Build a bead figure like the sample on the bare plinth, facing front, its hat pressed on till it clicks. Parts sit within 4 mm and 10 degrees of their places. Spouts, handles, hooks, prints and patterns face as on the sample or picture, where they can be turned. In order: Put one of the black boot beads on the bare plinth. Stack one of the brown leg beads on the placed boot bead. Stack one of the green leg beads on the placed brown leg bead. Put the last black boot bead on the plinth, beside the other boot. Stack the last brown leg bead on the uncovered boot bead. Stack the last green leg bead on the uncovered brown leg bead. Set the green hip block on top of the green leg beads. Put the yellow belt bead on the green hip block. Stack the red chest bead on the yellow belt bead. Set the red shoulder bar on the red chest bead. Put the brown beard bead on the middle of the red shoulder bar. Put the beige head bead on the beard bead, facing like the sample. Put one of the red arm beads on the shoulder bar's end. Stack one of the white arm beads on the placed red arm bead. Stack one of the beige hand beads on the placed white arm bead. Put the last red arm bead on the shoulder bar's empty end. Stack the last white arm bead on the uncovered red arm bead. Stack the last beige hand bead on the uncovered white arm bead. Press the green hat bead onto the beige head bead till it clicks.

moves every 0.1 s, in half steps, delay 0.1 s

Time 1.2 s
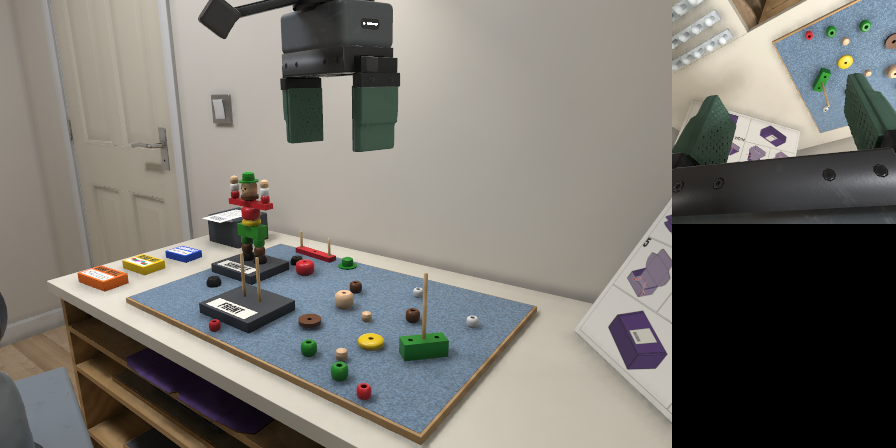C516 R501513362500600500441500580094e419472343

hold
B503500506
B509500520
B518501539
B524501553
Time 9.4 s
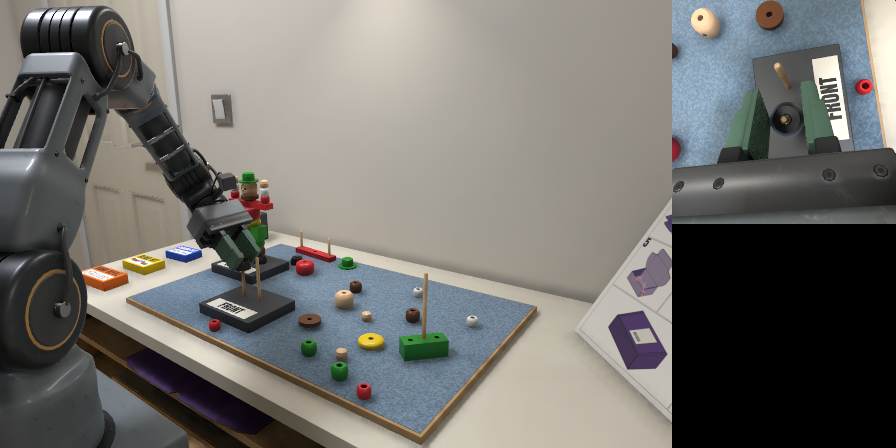C516 R459574448559566454438501422029e424489405

R500548500
R500542500
R500534500
R500522500
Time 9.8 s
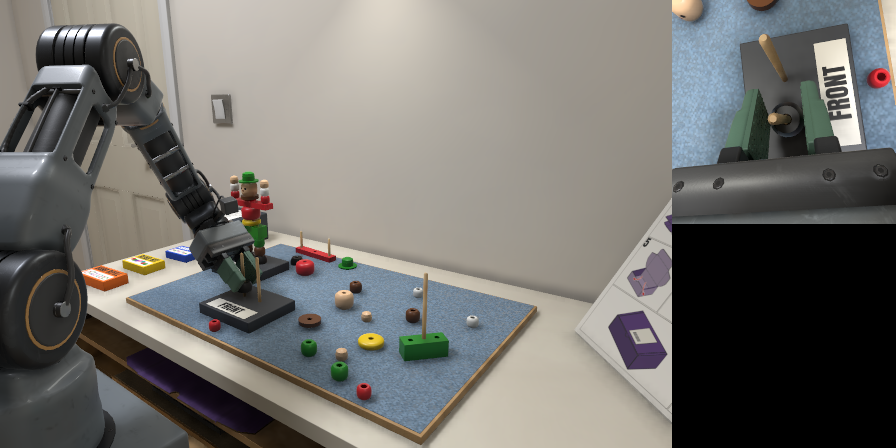C516 R459583448559566454438501422029e425493409

R500510500501500501510
R500502500501500501508
R501500499500500500500
hold
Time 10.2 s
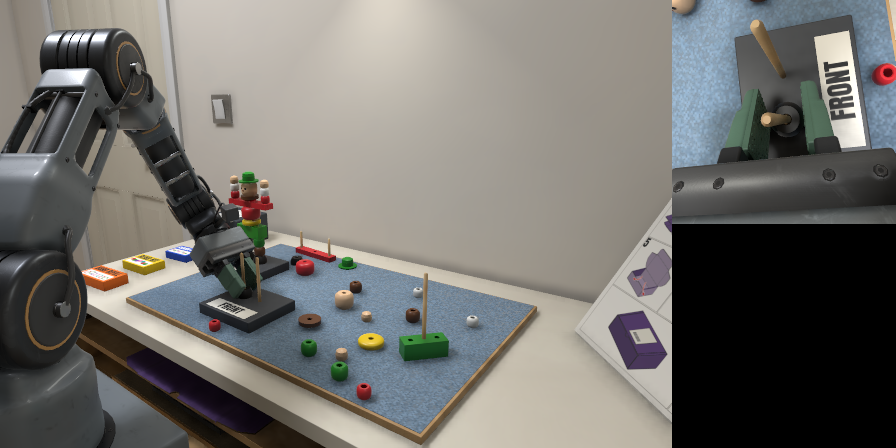C516 R460584448559567454438501422038e425493410

R500500500
hold
hold
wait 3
R500482500
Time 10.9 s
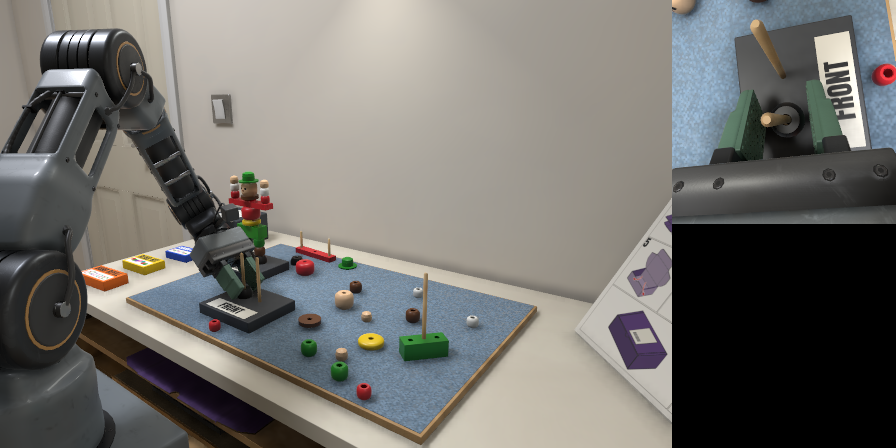C516 R460585448559567454438501422037e425493410

R501462499
R507436498
R515418498
R534414495501498501500
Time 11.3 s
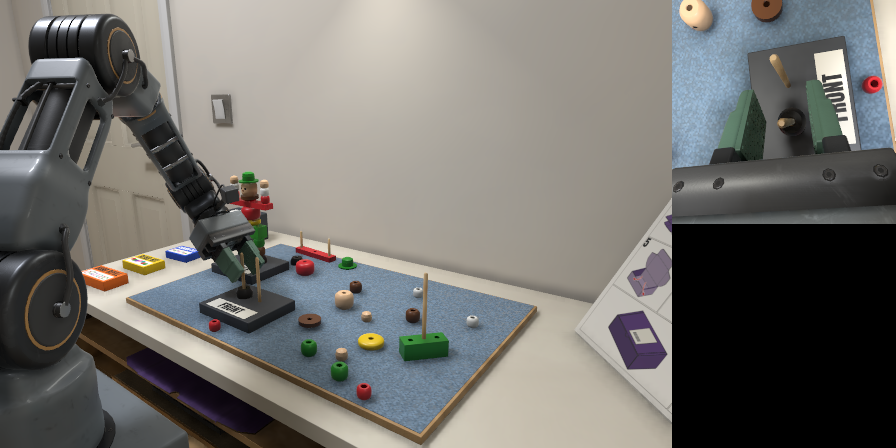C516 R461571448559567454438501422037e425488403

R554424494501496501503
R575450498503496503500
R589480502503496503500
R594506509502496504500
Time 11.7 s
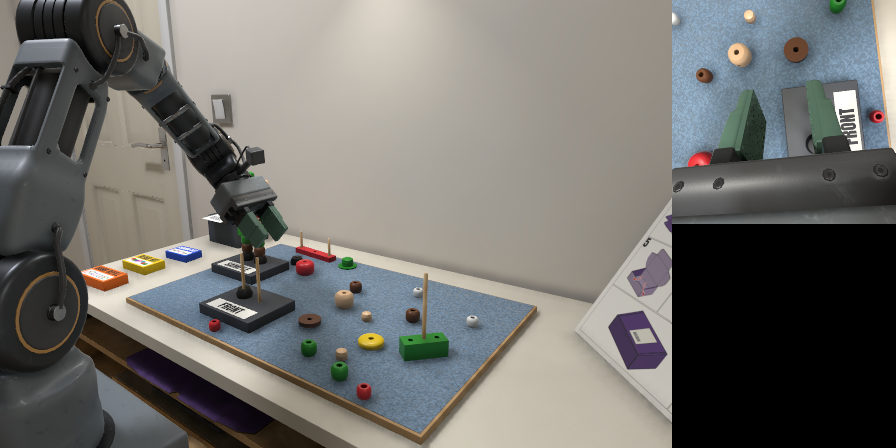C516 R477560447558569457440501420037e430484397

R593524519502496504500
R586540527504494504500
R580548534504494504500
R574556540503496503500
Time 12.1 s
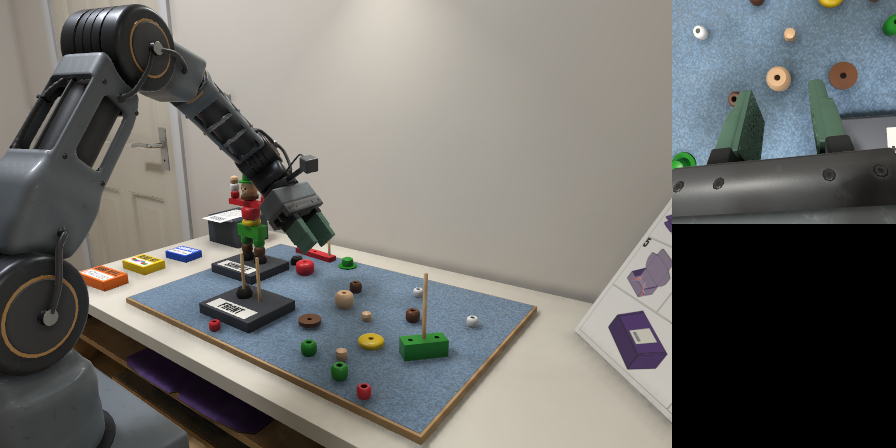C516 R496567452557572461443500418040e440491403

R566560543503496503500
R557560541503496503500
R544552535
R527542524501496501500
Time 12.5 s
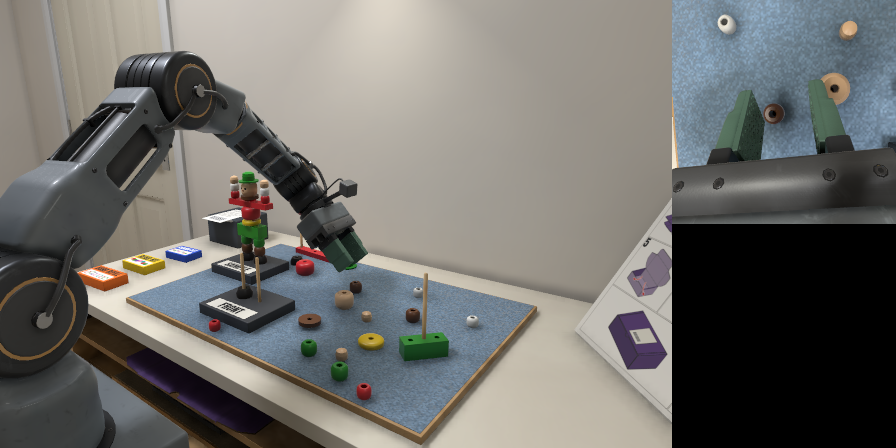C516 R509581461556574463445500417040e448503412

R512528514
R503514506
hold
hold
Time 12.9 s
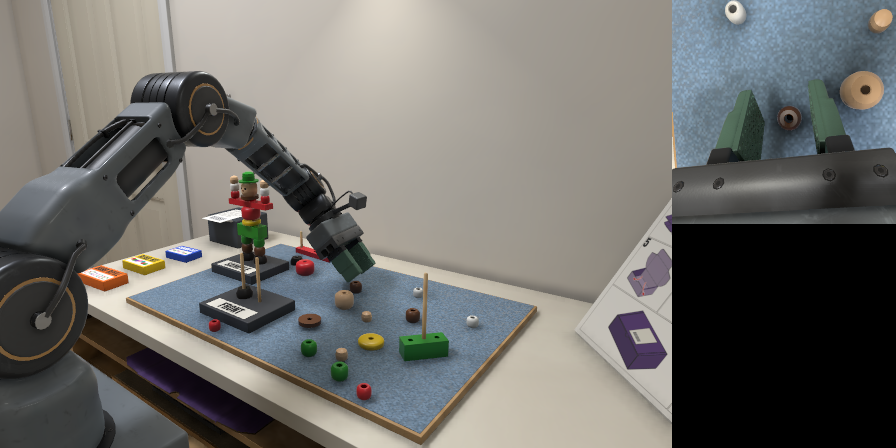C516 R510583463556574464446501416040e449506414

hold
R500508500
R500516500
R500524500
R500528500500500500479
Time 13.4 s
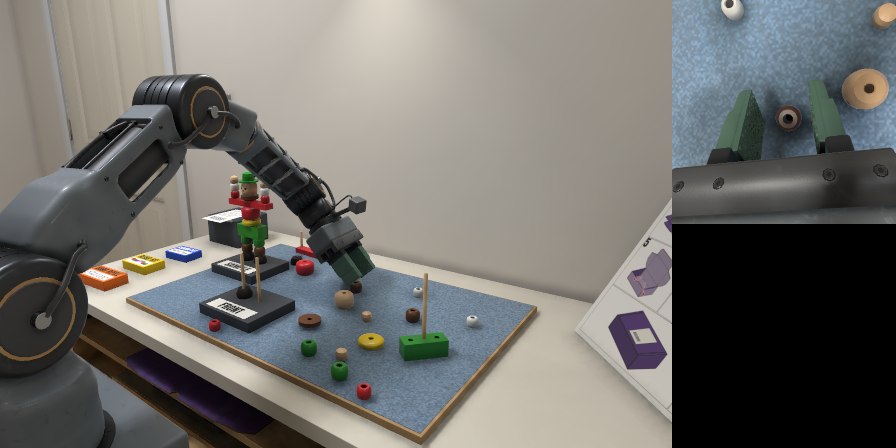C516 R510586463556574464445501416040e450508415

R500522500
R500512500
hold
hold
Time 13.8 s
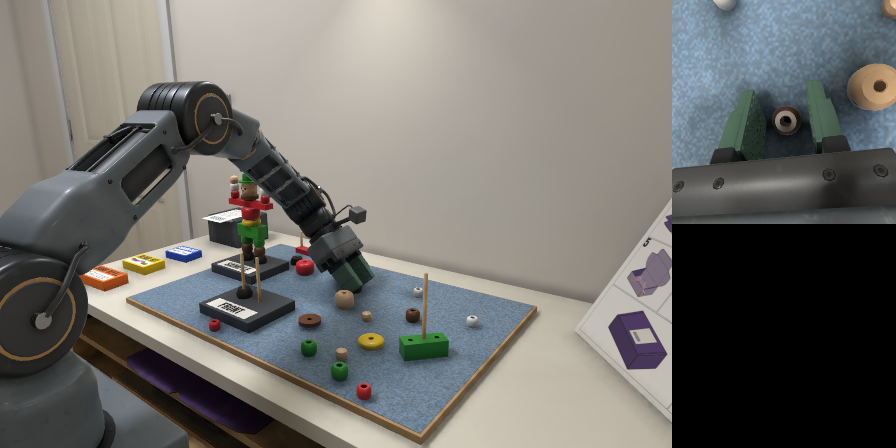C516 R510590463556574464446501416028e450509416

R500500500
hold
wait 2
R497484500
R496466499
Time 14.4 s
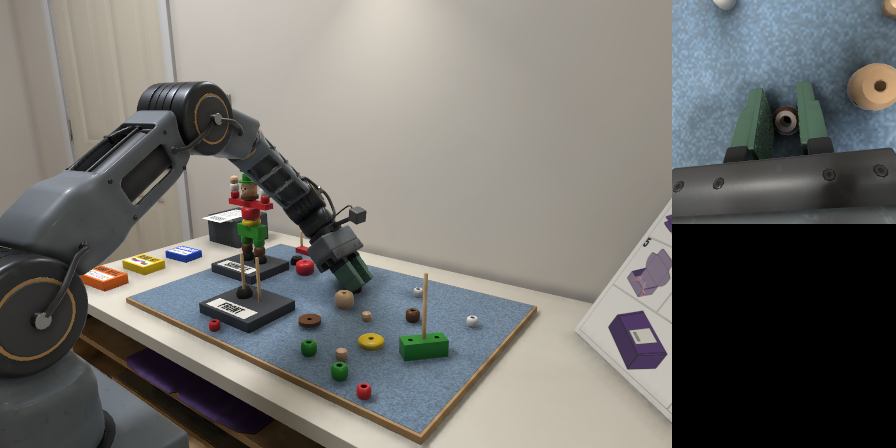C516 R510588463556574464446501416023e450508415

R485442492500502500500
R473426489
R457424482500502500500
R442432477500504500500
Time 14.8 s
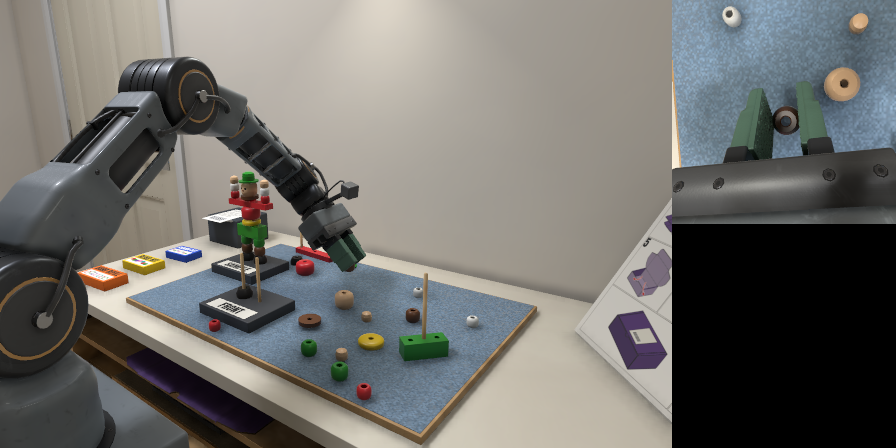C516 R504574460556574464445501417023e445499410

R433442472
R428452470500504500500
R422464467500506500500
R418472466499506501500
